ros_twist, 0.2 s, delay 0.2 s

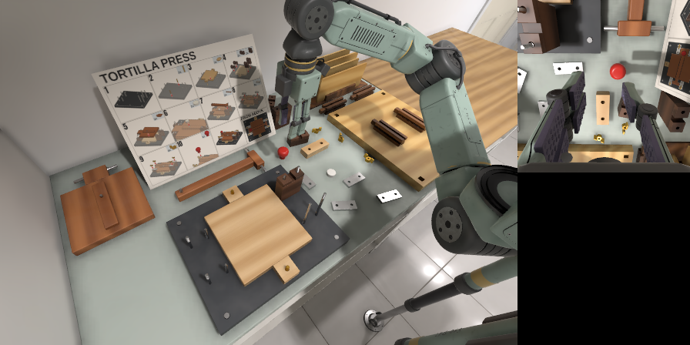R 637 140 1040, -1 1 -100, 100 0 -1, 42. Base. Camera 283 487 1444, 51 -37 -78, -56 -83 3

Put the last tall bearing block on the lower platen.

twist: {linear: {x: 0.210, y: -0.141, z: 0.000}, angular: {x: 0.00, y: 0.00, z: 0.00}}
gripper: {position: 0.042}
cmd_vel: {linear: {x: 0.000, y: 0.000}, angular: {z: 0.00}}
